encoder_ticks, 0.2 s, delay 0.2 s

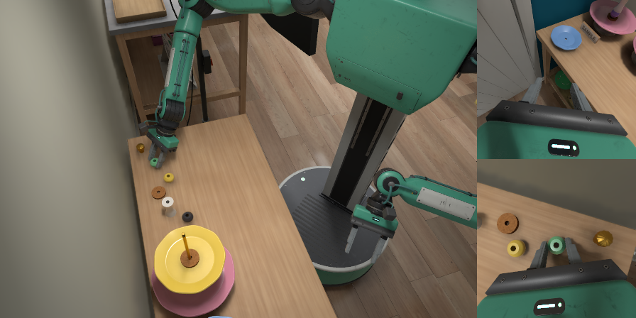R joints 32 74 -74 94 34 -29 -121, 519 -543 22, 51 -7 -86, -12 -99 1, 36. L joints 23 45 -73 130 -12 -91 -92, 436 194 120, 70 17 -70, 23 -97 -1, 59. Torso joints 744. Base. Camera 956 170 1051, -48 -37 -79, -62 79 1
2413,2890,1204,3114,2440,1716,667,36,2311,2556,1216,3523,1915,1010,1007,59,744,0,0,2048

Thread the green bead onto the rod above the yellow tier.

2437,2922,1209,3163,2475,1686,647,26,2311,2556,1216,3523,1915,1011,1007,59,744,0,0,2048
